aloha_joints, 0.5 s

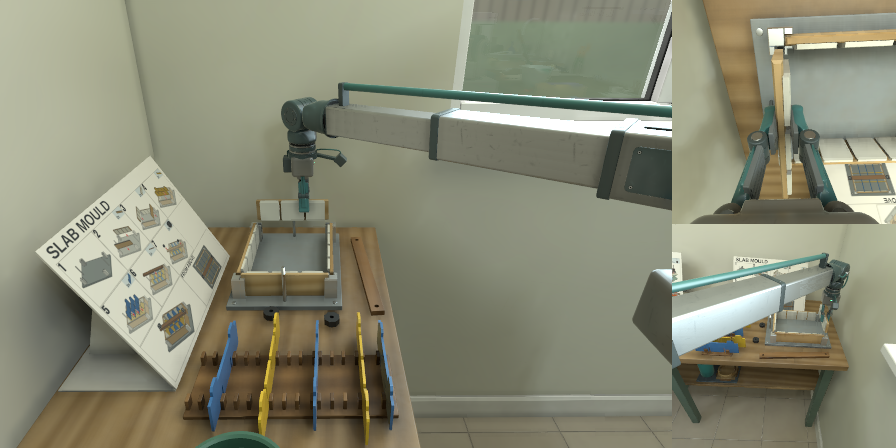R joints -49 87 249 237 0 -87 137, 667 713 115, 0 0 -100, -100 -3 0, 12. Torso joints 706. Base. Camera -334 623 567, 89 1 -45, 1 -100 1
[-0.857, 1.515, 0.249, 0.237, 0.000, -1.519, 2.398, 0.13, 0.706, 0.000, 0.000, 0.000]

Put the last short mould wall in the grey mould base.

[-0.856, 1.496, 0.249, 0.237, 0.011, -1.499, 2.396, 0.10, 0.706, 0.000, 0.000, 0.000]
